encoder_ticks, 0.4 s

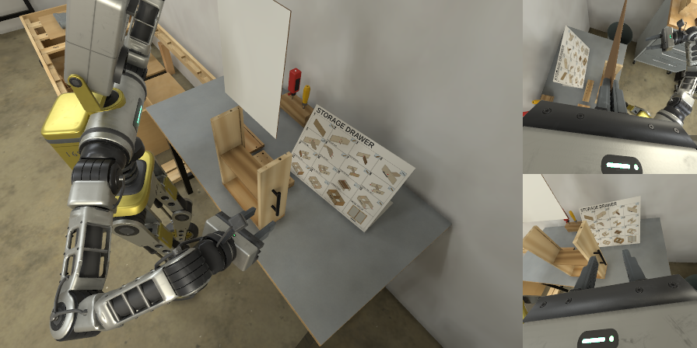R joints -7 76 39 105 -61 71 147, 430 -370 431, 62 64 -46, 72 -70 0, 45. L joints 149 12 -92 41 135 -99 -7, 417 32 739, 35 -51 -78, -83 -56 0, 3. Torso joints 478. Base. Camera 406 -669 1001, 5 59 -80, 100 -9 0
1963,2915,2491,3244,1355,2851,3717,45,3740,2183,1006,2520,3588,920,1973,3,478,0,0,2048

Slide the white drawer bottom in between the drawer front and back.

1964,2916,2492,3247,1354,2850,3721,45,3742,2191,1008,2530,3588,923,1976,0,478,26,-2,1997
